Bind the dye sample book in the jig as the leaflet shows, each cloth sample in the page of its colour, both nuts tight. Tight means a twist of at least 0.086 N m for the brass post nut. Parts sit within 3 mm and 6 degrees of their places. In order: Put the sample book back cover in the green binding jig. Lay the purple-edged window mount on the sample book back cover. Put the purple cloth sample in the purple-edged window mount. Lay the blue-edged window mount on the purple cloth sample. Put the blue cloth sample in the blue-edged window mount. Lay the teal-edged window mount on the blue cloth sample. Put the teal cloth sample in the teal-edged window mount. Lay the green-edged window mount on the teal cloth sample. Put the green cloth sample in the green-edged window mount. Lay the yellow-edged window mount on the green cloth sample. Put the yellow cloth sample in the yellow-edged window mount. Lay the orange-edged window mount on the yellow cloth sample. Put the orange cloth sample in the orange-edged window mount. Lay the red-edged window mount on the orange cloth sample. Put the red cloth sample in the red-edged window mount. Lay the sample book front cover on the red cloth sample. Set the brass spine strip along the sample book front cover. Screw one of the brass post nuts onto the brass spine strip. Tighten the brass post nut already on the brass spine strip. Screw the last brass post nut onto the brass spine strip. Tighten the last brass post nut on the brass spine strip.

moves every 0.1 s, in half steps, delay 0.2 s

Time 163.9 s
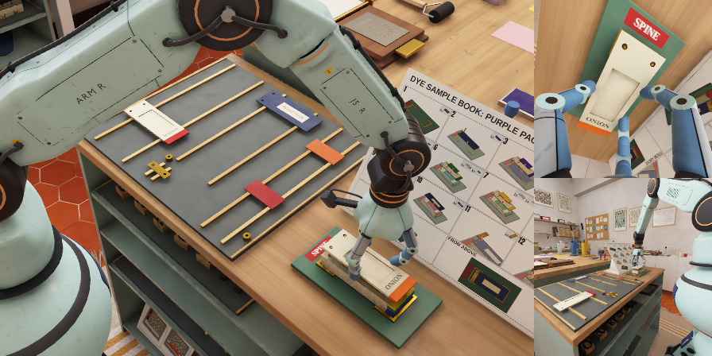C545 R549708409500600500572500570064t500449647i530518646m471518647e487584403

R502508500500498500500
R502514502500496500500
R500516502
R500516500
R500512500
R500508500
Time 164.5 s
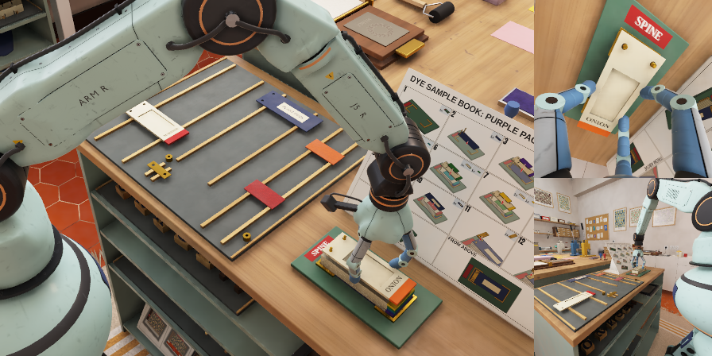C545 R549710409500600500570500571064t500449647i530518646m471518647e488585403

hold
hold
hold
Rt500489500i513507501m487507501
Rt500486499
Rt500482498i513508501m487508501
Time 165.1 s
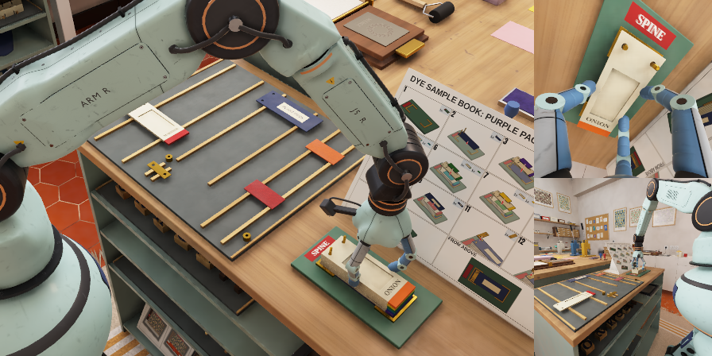C545 R549712409500600500570500571064t500449647i530518646m471518647e489587403

Rt500490500i512507500m488507500
Rt500496501i508505499m491505499
Rt500498501i504502499m495502498
Rt500496501m499500499
Rt500495500
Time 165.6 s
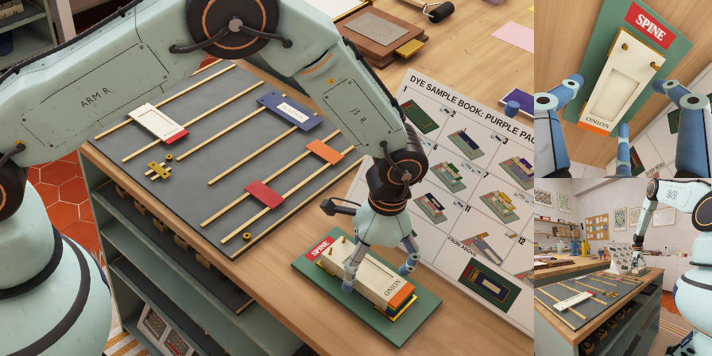C545 R549712409500600500570500571104t500431647i548528647m453528648e489587403

Rt500495500
Rt500494499
Rt500494499
hold
R500498500t500508500i495497500m505497500
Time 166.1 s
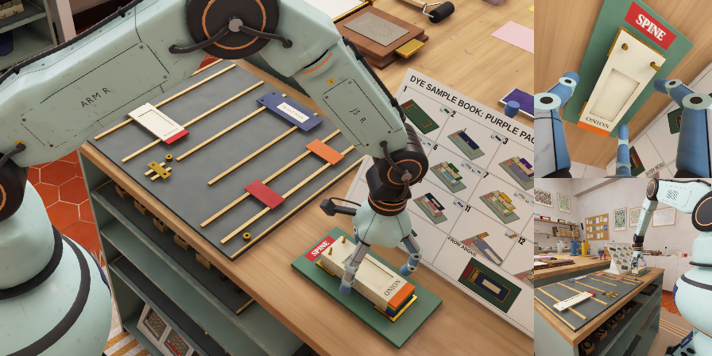C545 R549712409500600500570500571110t500424647i549528647m452529647e489587403

R500484500t500521500i489494500m510494500
R500470500t500519500i489494500m510494500
R495462505t500514499i490494500m510494500
R488460512t500510500i490494500m510494500
R469468530t500509500i490494500m510494500
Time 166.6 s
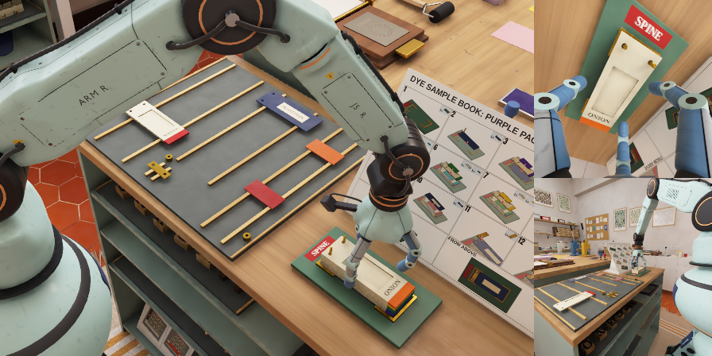C545 R549709409500600500570500571087t500438647i540523647m460524647e487585403

R452478547t500510500i496497500m504497500
R436488561t500512500i496498500m504497500
R429494568t500512500
R424498571t500512500i498499500
R424500573t500501499i497498499m504498499
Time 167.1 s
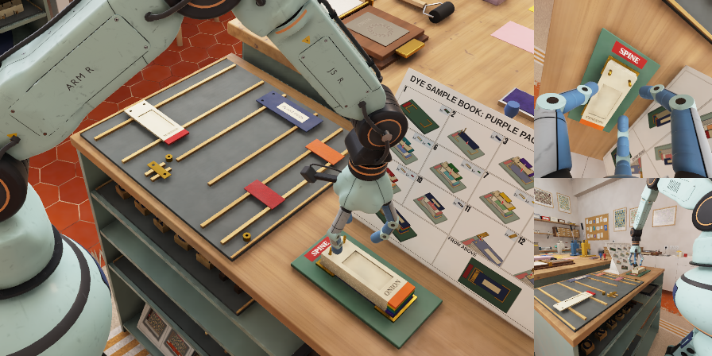C545 R539701419501600500570500571060t500455647i530517647m470517647e479576408

R428500570t500504499i492495498m508496498
R435500567t500502500i499499500m502499500
R448502563t500506500i497498499m503498499
R464502561t500503501i504502501m496502501
R482502564
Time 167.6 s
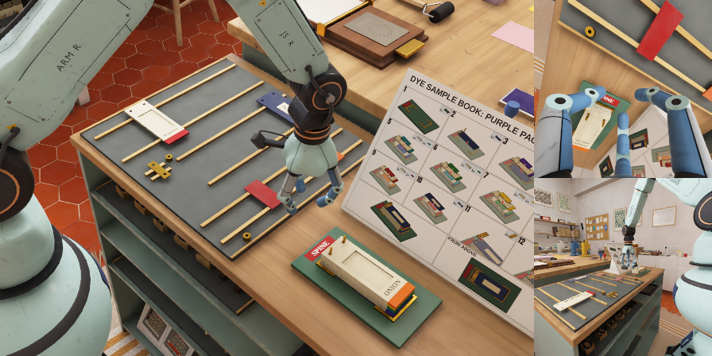C545 R519701439501600499570500571044t500465646i524514645m477514646e469570418

R498504566m496502501
R514506569
R529508571
R543508577
R554508585502500500500
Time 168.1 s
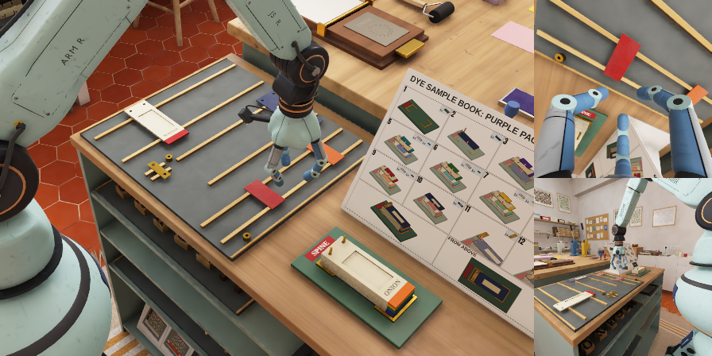C545 R515702457500600499570501571047t500468647i527515646m473516647e468573427

R557508588
R556510586
R551516579
R544522570
R533526550
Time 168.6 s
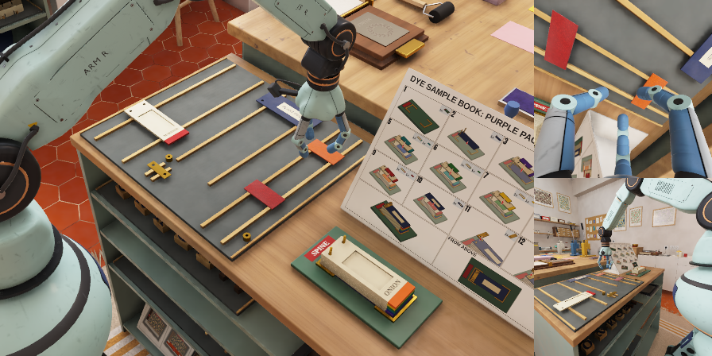C545 R530704480499600499570501571047t500468647i527516646m473516647e474589438

R518528527
R506518511
R502506502
hold
hold
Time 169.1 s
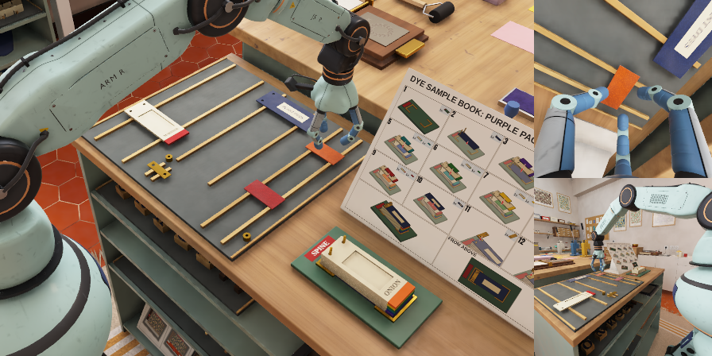C545 R537710491500600499570501571047t500468647i527516646m473516647e478605444

R500508498
R500518498
R500524500
R502522500
R500518500
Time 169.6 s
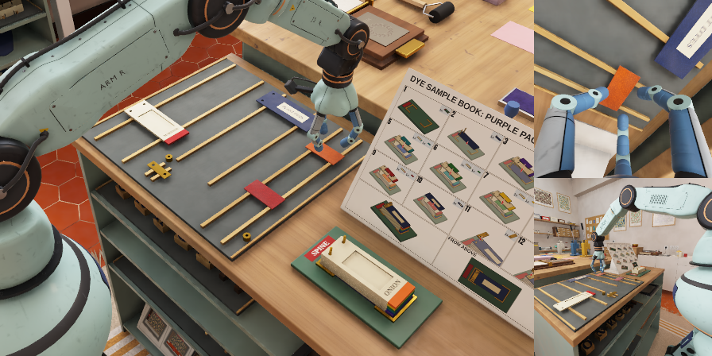C545 R537712491500600500570500571047t500468647i527516646m473516647e479606444

R500512500
R500506500
hold
hold
Rt500506500i496498500m504498500
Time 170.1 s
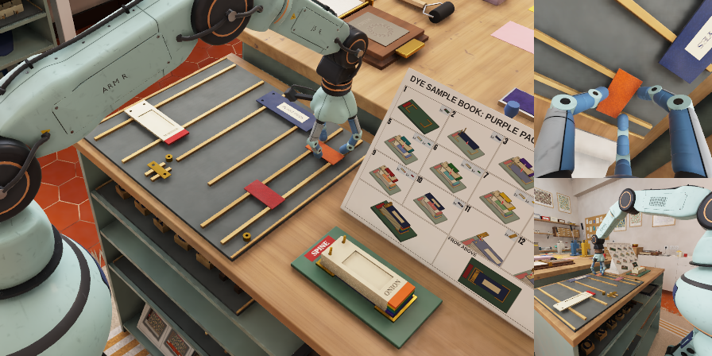C545 R537716491500600500570500571047t500468647i527516646m473516647e479608445

hold
Rt500506500i496498500m505497500
Rt500507500i496497500m505497500
Rt500506499i495497499m505496499
Ri495496499m505496499
Rt500504498i496497498m504496498
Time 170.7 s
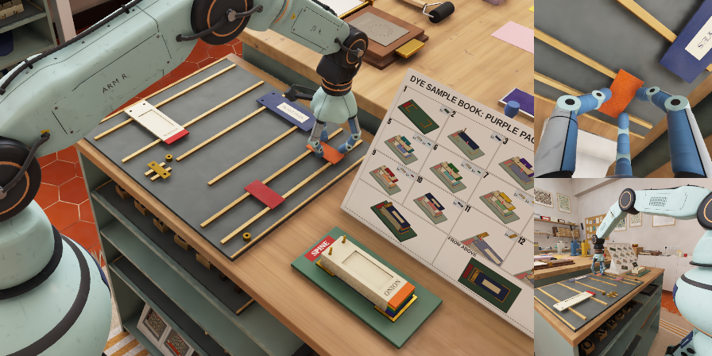C545 R537716491500600500570500571039t500474647i524515647m476515647e479608445

Rt500508497i493495497m508494496
Rt500510496i490493495m511492495
Ri491493496
hold
hold
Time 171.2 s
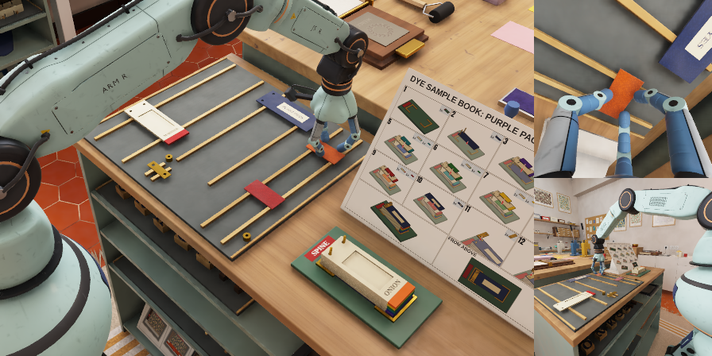C545 R537716491500600500570500571034t500475647i520515646m480514646e479608445

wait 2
R500494500
R500480500
R493468493
R483462477
R470464457
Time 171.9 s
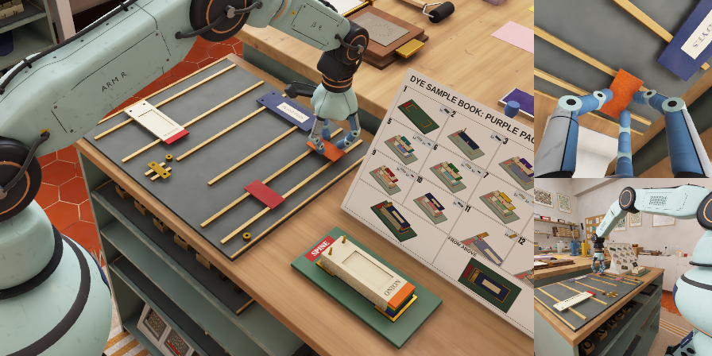C545 R537713491500600500570500571032t500474647i518514646m482514646e479607444

R455472436
R443478422
R438482418
R438484418
R442486418
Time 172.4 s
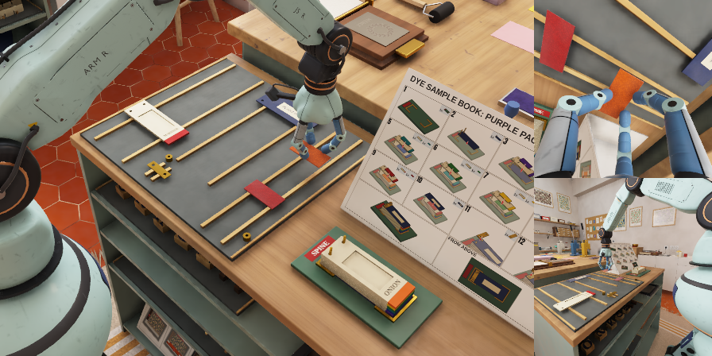C545 R526705475501600500570499571032t500474647i518514646m482514646e473587437

R449488423
R460490429
R476492434
R491494438
R510496439
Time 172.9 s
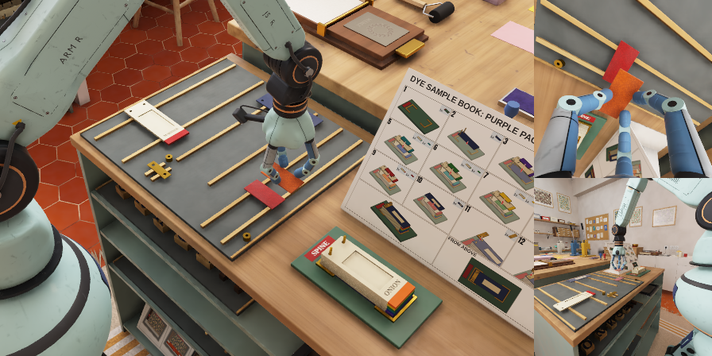C545 R512702454501600500570499571032t500474647i518514646m482514646e466571427

R526496437
R544498438
R558500436
R569500434
R574500430
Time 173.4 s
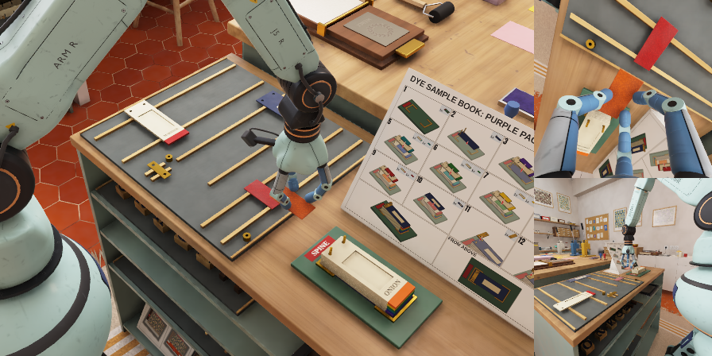C545 R518701437500600500570500571032t500474647i518514646m482514646e468568418

R576500427
R576500425
R572504430
R564512439
R550520453
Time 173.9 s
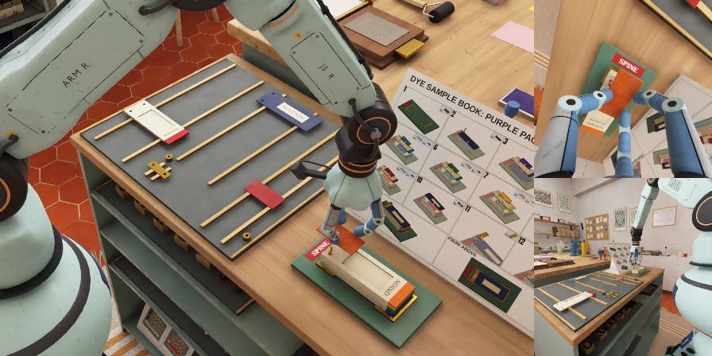C545 R539701417499600501570500571032t500474647i518514646m482514646e478574408

R531526470
R516524486
hold
hold
R498500500
